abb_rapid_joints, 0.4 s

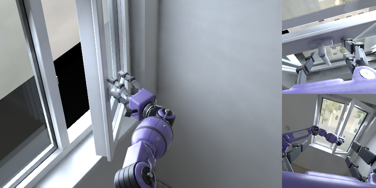R joints 19 81 64 132 -52 61 11, 251 -188 1587, 56 82 -7, 83 -56 6, 128. L joints 120 36 -123 60 38 -68 19, 851 217 1434, 82 57 2, -1 -2 100, 89. Torso joints 553. Camera -276 320 2445, 72 -13 -68, -18 -98 -1
T_ROB_R: MoveAbsJ [18.6,80.8,63.8,131.9,-51.5,61.2,11.1], vmax, fine, tool0;
T_ROB_R: g_MoveTo 127.9;
T_ROB_L: MoveAbsJ [119.9,35.6,-122.9,60.2,37.7,-67.6,19.2], vmax, fine, tool0;
T_ROB_L: g_MoveTo 89.3;
Set_torso [552.5];

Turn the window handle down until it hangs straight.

T_ROB_R: MoveAbsJ [18.8,81.1,64.2,131.8,-51.4,61.3,11.3], vmax, fine, tool0;
T_ROB_L: MoveAbsJ [114.7,31.9,-123.7,55.5,23.6,-71.2,18.8], vmax, fine, tool0;
T_ROB_L: g_MoveTo 38.3;
Set_torso [550.9];
